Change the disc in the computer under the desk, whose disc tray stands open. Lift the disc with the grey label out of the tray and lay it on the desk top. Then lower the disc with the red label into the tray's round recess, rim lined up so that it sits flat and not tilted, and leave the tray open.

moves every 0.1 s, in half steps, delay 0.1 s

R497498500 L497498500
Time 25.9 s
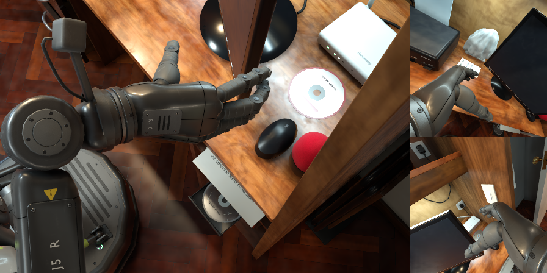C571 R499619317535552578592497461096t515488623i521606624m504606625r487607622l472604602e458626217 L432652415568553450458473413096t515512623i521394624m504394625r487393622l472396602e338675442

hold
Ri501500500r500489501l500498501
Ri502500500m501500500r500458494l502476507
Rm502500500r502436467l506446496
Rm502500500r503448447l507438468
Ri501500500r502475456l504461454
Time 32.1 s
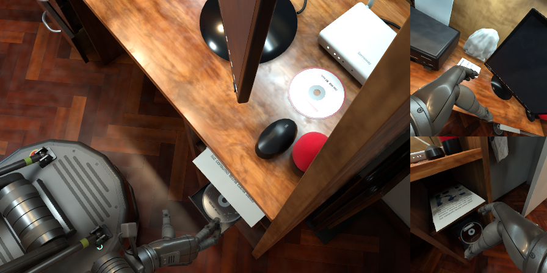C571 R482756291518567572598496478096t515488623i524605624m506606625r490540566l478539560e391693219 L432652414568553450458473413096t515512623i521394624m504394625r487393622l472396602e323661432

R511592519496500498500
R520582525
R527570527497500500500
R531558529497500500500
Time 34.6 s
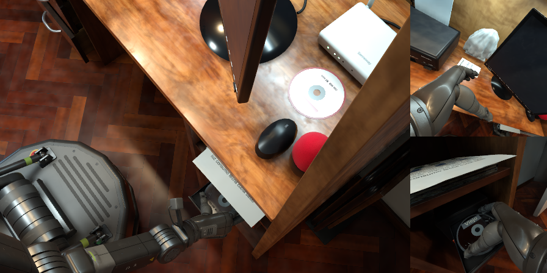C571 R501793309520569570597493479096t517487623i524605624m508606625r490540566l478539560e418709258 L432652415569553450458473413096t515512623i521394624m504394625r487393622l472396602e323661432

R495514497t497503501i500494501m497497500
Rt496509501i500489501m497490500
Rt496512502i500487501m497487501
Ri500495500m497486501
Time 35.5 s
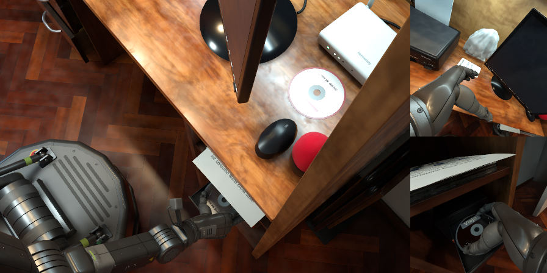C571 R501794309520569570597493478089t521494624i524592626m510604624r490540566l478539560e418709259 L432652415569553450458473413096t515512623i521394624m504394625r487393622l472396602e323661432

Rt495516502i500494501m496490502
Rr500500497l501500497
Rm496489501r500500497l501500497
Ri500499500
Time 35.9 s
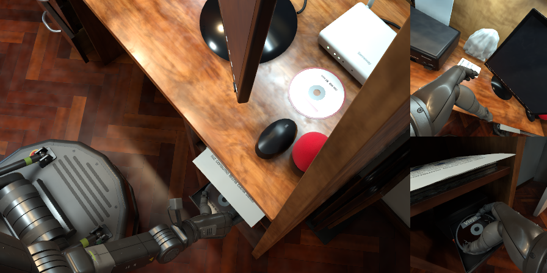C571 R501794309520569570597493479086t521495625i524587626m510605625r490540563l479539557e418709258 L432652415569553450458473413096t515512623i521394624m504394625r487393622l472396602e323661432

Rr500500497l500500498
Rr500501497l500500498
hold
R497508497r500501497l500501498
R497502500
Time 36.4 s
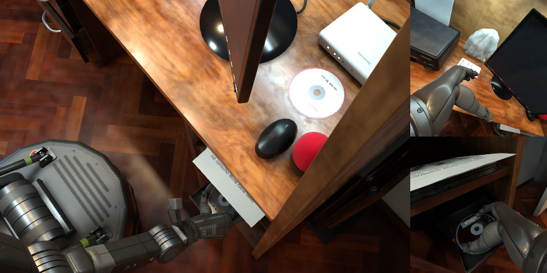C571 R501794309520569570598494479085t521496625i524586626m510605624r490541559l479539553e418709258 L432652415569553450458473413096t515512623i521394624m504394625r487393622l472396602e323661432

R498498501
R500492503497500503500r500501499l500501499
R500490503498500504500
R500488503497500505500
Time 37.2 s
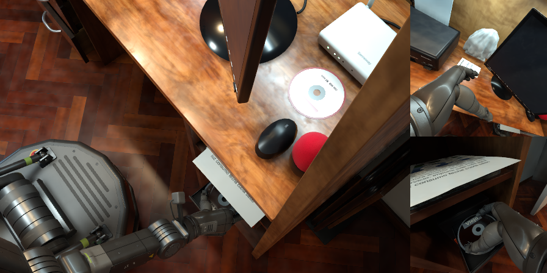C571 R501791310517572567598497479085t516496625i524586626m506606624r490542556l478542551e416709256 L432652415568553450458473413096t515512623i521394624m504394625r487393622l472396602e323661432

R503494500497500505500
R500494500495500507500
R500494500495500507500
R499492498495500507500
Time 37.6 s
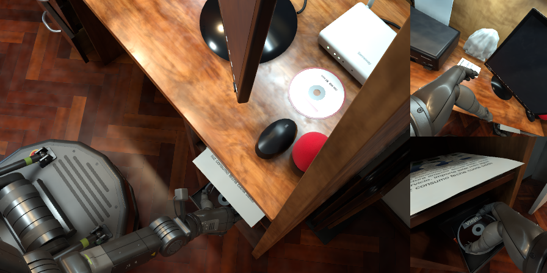C571 R501790310514575564598501479085t516496625i524586626m506606624r490542556l478542550e416709253 L432652415568553450458473413096t515512623i521394624m504394625r487393622l472396602e323661432

R495490494497500505500
R485488489
R476486481498500501500
R470482473
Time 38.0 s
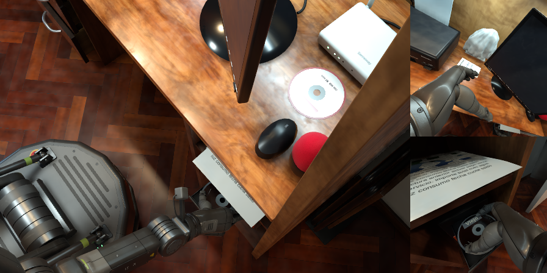C571 R499789309512577563598503478085t516496625i524586626m506606624r490542556l478542550e415708251 L432652415568553450458472413096t515512623i521394624m504394625r487393622l472396602e323661432

R463478468
R457472463
R450466461
R441458458e444474435
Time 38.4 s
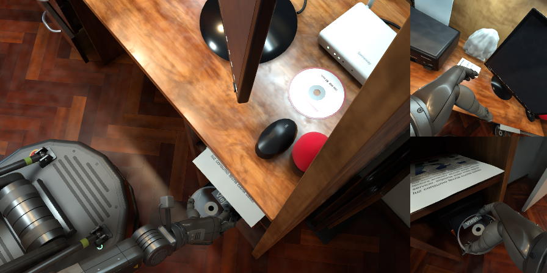C571 R491784302512577562598503478085t516496625i524586626m506606624r490542556l478542550e406707243 L432652415568553450458473413096t515512623i521394624m504394625r487393622l472396602e323661432

R435446463504498499500e440468433
R430434475506496498500e432464437
R429422489510494497500
R432414502512494495500
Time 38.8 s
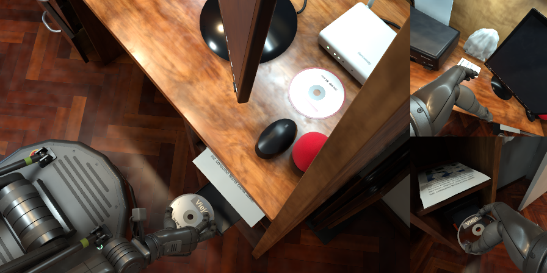C571 R478772295512576564598502480085t516496625i524586626m506606624r490542556l478542550e394701230 L432652414568553450458473413096t515512623i521394624m504394625r487393622l472396602e323661432

R442406514515494493500
R458402524517496489500
R471398531518496488500
R484398537520496486500
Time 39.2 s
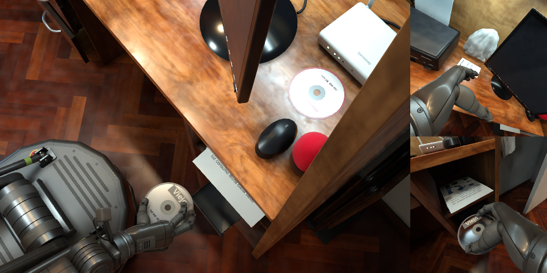C571 R467753299514568572599498483085t516496625i524586626m506606624r490542556l478542550e381694223 L432652414569553450458473413096t515512623i521394624m504394625r487393622l472396602e323661432

R492396540518498485500
R499396540518498485500
R503398544518498485500
R505400547518498485500
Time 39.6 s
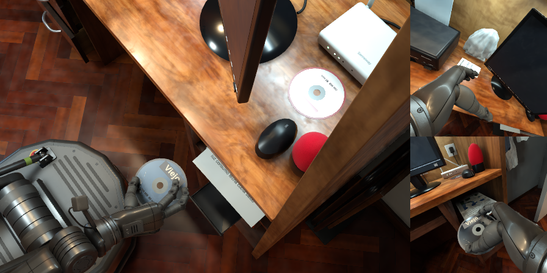C571 R465731307519557580598490484085t516496625i524586626m506606624r490542556l478542550e374691223 L432652415569553450458473413096t515512623i521394624m504394625r487393622l472396602e323661432

R509404555517498486500
R513408562512498490500e513526531
R514416574506498492500e527538542
R516424583e543548555
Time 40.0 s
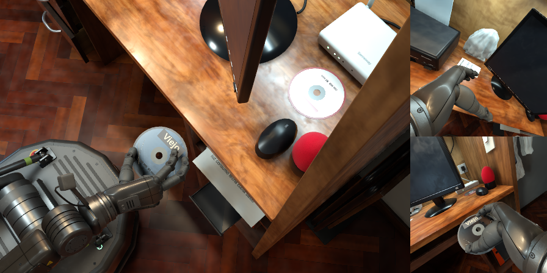C571 R467712318522547585597483484085t516496625i524586626m506606624r490542556l478542550e374694228 L432652414569553450458473413096t515512623i521394624m504394625r487393622l472396602e323661432

R519440588494498502500e573552557
R521452597488498507500e606552563
R523468600482498510500e627546572
R526482600479500512500e626540590
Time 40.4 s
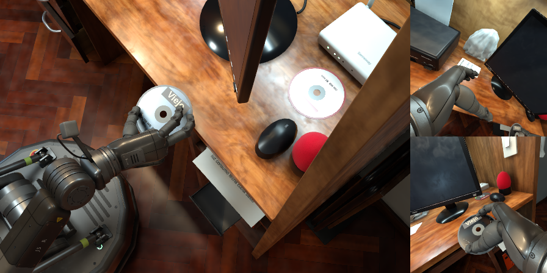C571 R471701337521552583598484486085t516496625i524586626m506606624r490542556l478542550e388704239 L432652415569553450458473413096t515512623i521394624m504394625r487393622l472396602e323661432

R528492596479500515500e618526599
R527502592480498514500e612510592
R525512580483498511500e606496571
R525522565486500509500e577492556
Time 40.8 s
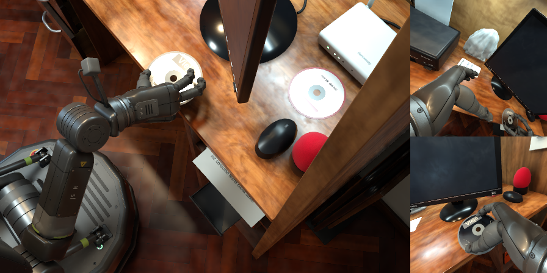C571 R476701356515564575599491488085t516496625i524586626m506606624r490542556l478542550e412710257 L432652415568553450458472413096t515512623i521394624m504394625r487393622l472396602e323661432

R523528546489500506500
R520528530
R513522515
hold
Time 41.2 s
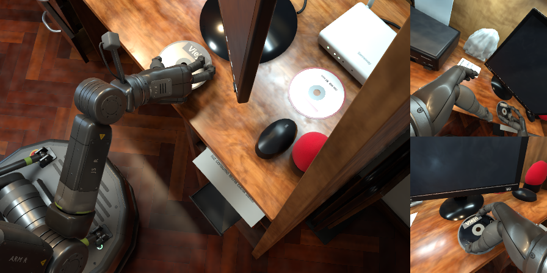C571 R480706365512569571599494489085t516496625i524586626m506606624r490542556l478542550e422709266 L432652415568553450458472413096t515512623i521394624m504394625r487393622l472396602e323661432

R500502500500500500500
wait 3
R500498497
R502498496
hold
R500498497
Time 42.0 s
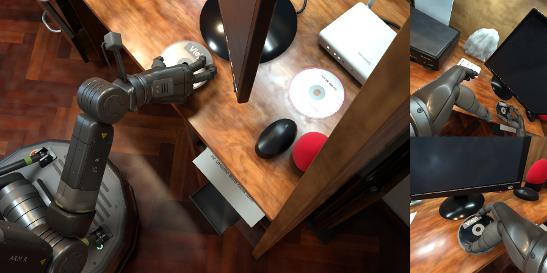C571 R480707365512569571599494489085t516496625i524586626m506606624r490542556l478542550e422709267 L432652415568553450458472413096t515512623i521394624m504394625r487393622l472396602e323661432

hold
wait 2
R500504497
R502508499
R502510499498500501500
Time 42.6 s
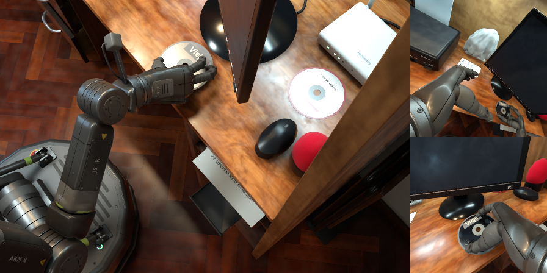C571 R480708365512569571599494489085t516496625i524586626m506606624r490542556l478542550e422709267 L432652415568553450458472413096t515512623i521394624m504394625r487393622l472396602e323661432

R502508499
R499508498
R499508498
R500508497
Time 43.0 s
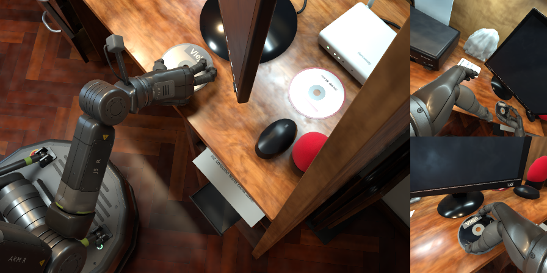C571 R480710365512570571599494489085t516496625i524586626m506606624r490542556l478542550e422709266 L432652415568553450458472413096t515512623i521394624m504394625r487393622l472396602e323661432

R502508499
R502498499
hold
hold
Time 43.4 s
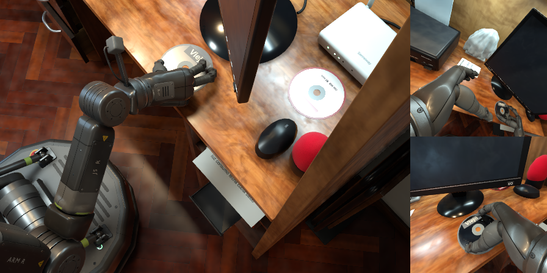C571 R480710365512570570599494489085t517496625i524586626m506606624r490542556l478542550e421709266 L432652415568553450458473413096t515512623i521394624m504394625r487393622l472396602e323661432

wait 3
Rr500501500
R500496497t499509501i500504500m500490501r500500502l500499501
R500494497t498501501i500511500m500494501r500499503l501498505
R500492497t498497500i500513499m500495501r500499506l500499506
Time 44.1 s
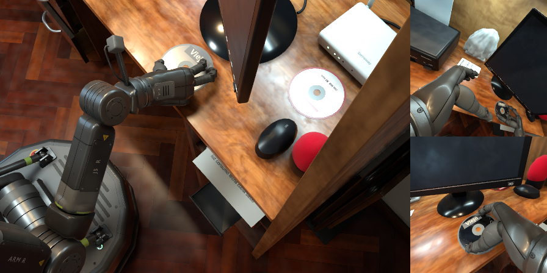C571 R480710365512570571599494489086t517496625i524588626m506606625r490543557l478541551e421709266 L432652415568553450458472413096t515512623i521394624m504394625r487393622l472396602e323661432

R502480499t499492498i500513499m500501501r500499505l501498507
R499466493t500492497i500508498
R492456462497500497500t500494498i500506499r500500502l501499503
R486456426495502494500r500500502
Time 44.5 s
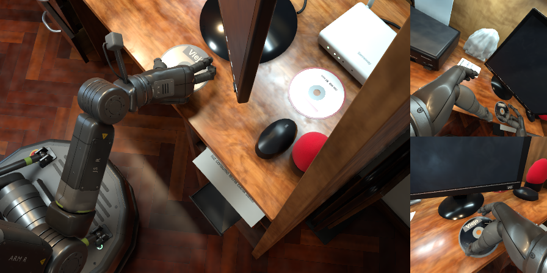C571 R480707365512570571599494489096t515490624i524603625m506605626r490541562l478539558e422709267 L432652415568553450458472413096t515512623i521394624m504394625r487393622l472396602e323661432

R488460398492502494500r500500502e502490421
R499464389492502494500r500500502
R518466387491502492500
R534468394491500492500r500499501
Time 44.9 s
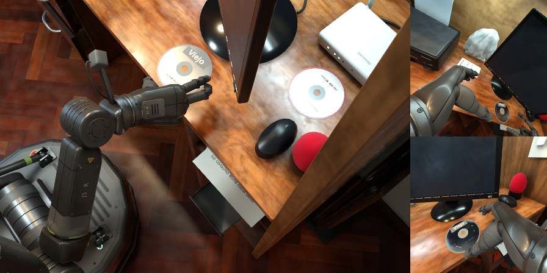C571 R479699347516572567599489488096t515487623i524606624m506606626r490541564l479539559e422707254 L432652415568553450458472413096t515512623i521394624m504394625r487393622l472396602e323661432

R553468404489500493500e535458414
R568466415489502493500r500499501e544454425
R573466429491502492500e545456442
R569470445492502494500e538462458
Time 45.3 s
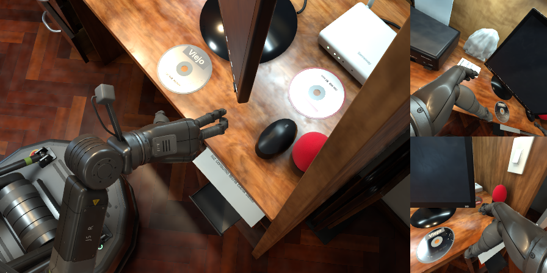C571 R488692327520576562598483488096t515487623i524606624m506606626r490540566l479539559e428700236 L432652415568553450458473413096t515512623i521394624m504394625r487393622l472396602e323661432

R544482469e525476477
R518490488
hold
hold
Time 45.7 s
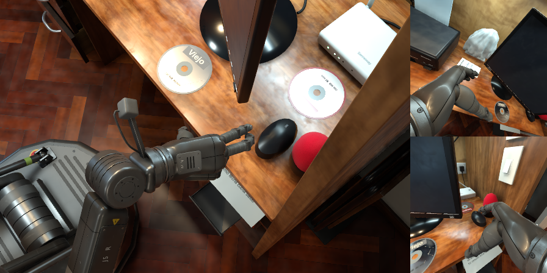C571 R498689320523577559597481488096t515487623i524606624m506606626r490540566l479539559e433694231 L432652415568553450458473413096t515512623i521394624m504394625r487393622l472396602e323661432

hold
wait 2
R500500503
hold
hold
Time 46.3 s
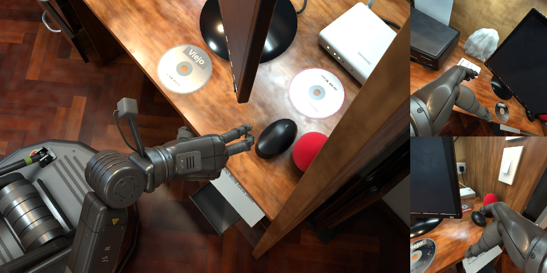C571 R497688320523577559597480488096t515487623i524606624m506606626r490540566l479539559e433694231 L432652415568553450458473413096t515512623i521394624m504394625r487393622l472396602e323661432

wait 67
R521492503499498498500
R546486509495494497500
R566482513493492495500
R571480517492490496500
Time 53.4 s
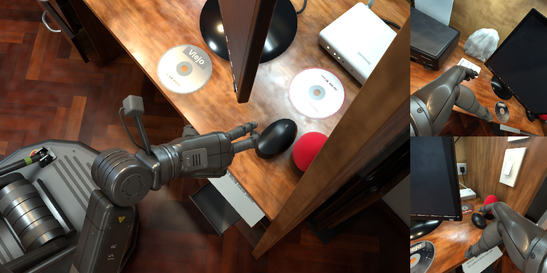C571 R501687321523578558597479490096t515487623i524606624m506606626r490540566l479539559e437693232 L432652415568553450458473413096t515512623i521394624m504394625r487393622l472396602e323661432

R577476517491490495500
R583472519489490493500
R586472525491490495500
R587472529493490495500
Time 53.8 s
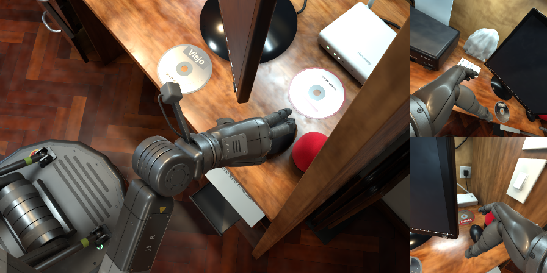C571 R519683325521582554597475500096t515487623i524606624m506606626r490540566l479539559e453686238 L432652415568553450458473413096t515512623i521394624m504394625r487393622l472396602e323661432

R585476534501492502500
R579482539511496507500
R562490540519498513500e531488550
R543498537522500518500
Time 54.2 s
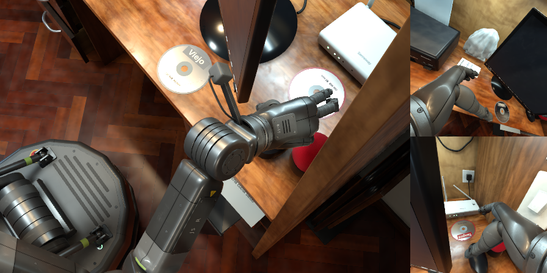C571 R536679332516581557597478504096t515487623i524606624m506606626r490540566l479539559e462681248 L432652415568553450458472413096t515512623i521394624m504394625r487393622l472396602e323661432

R535506533524504519500
R532512533521506519500
R535522536514510520500
R540528539508514519500
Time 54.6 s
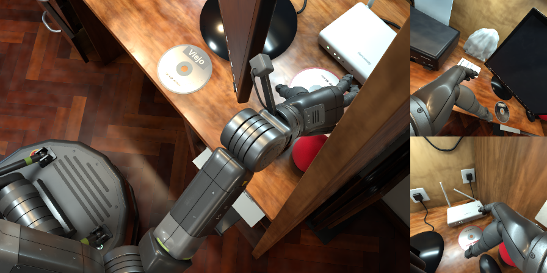C571 R542680338508574567599489500096t515487623i524606624m506606626r490540566l479539559e464681255 L432652415568553450458472413096t515512623i521394624m504394625r487393622l472396602e323661432

R540538539501516517500
R532546536495516512500
R519550529488512505500
R504552523487508497500
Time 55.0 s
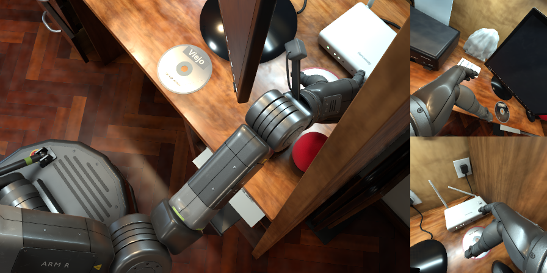C571 R551689347506574567599502489096t515487623i524606624m506606626r490540566l479539559e466680270 L432652415568553450458472413096t515512623i521394624m504394625r487393622l472396602e323661432

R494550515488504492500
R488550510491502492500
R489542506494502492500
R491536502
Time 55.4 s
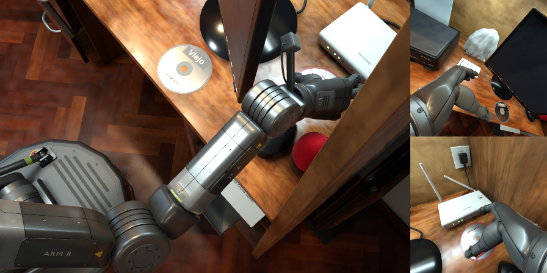C571 R550700350511578561599497487096t515487623i524606624m506606626r490540566l479539559e463684272 L432652415568553450458472413096t515512623i521394624m504394625r487393622l472396602e323661432

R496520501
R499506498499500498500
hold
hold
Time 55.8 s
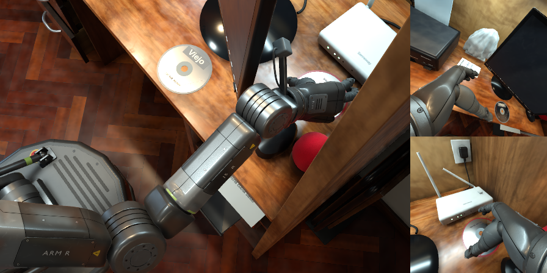C571 R550704350512579560599495486096t515487623i524606624m506606626r490540566l479539559e462685272 L432652415568553450458472413096t515512623i521394624m504394625r487393622l472396602e323661432

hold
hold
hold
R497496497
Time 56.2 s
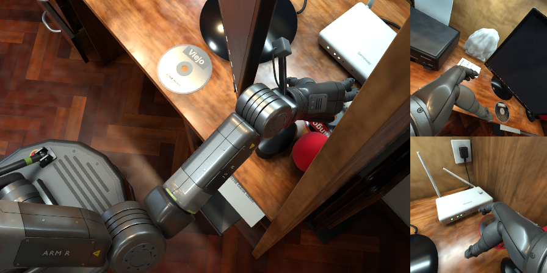C571 R550704350513579560599495486096t515487623i524606624m506606626r490540566l479539559e462685272 L432652415568553450458472413096t515512623i521394624m504394625r487393622l472396602e323661432

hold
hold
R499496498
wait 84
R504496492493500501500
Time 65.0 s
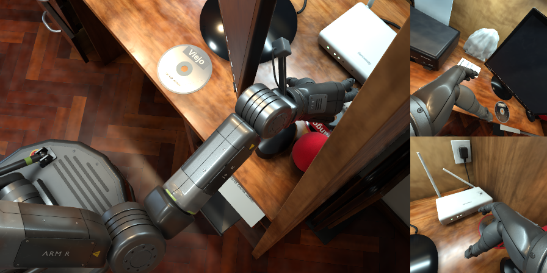C571 R550703350513579560599495486096t515487623i524606624m506606626r490540566l479539559e462685272 L432652415568553450458472413096t515512623i521394624m504394625r487393622l472396602e323661432

R508496485484500503500
R513494479478500505500
R515496477475500505500
R515498474471500506500
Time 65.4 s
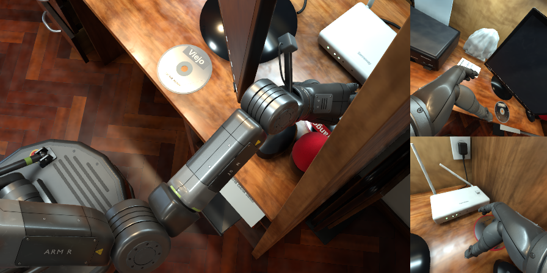C571 R552703347511585551599496487096t515487623i524606624m506606626r490540566l479539559e465682272 L432652415568553450458472413096t515512623i521394624m504394625r487393622l472396602e323661432

R517500473468500506500
R518500472468500506500
R518504472470500507500
R515510474474500506500
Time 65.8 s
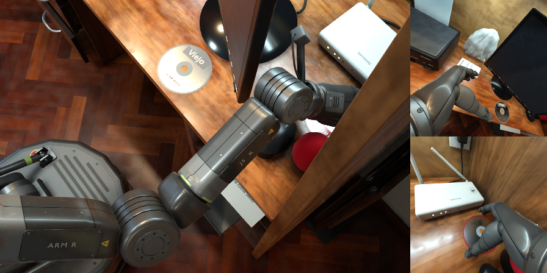C571 R555704341507595532599497488096t515487623i524606624m506606626r490540566l479539559e469676275 L432652415568553450458472413096t515512623i521394624m504394625r487393622l472396602e323661432

R510516481478500505500
R505522491486500501500
R502524496
R499522498
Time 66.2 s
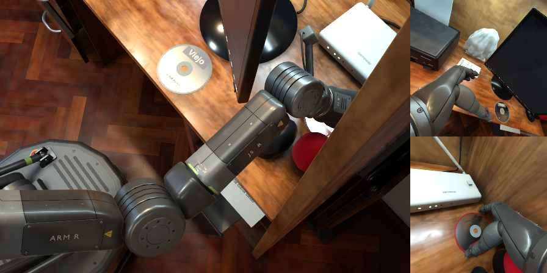C571 R557709337504598519599498488096t515487623i524606624m506606626r490540566l479539559e471672279 L432652415568553450458472413096t515512623i521394624m504394625r487393622l472396602e323661432

R496516498
hold
Rt500501500
Rm500499500
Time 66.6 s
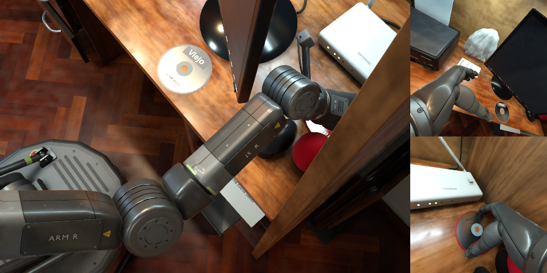C571 R557711337505598519599497488096t515487623i524606624m506607625r490540566l479539559e471673279 L432652415568553450458473413096t515512623i521394624m504394625r487393622l472396602e322661432

hold
Rt500510502i500493501m500494500
hold
Ri500493501
Rt500504501i500498500m500498501
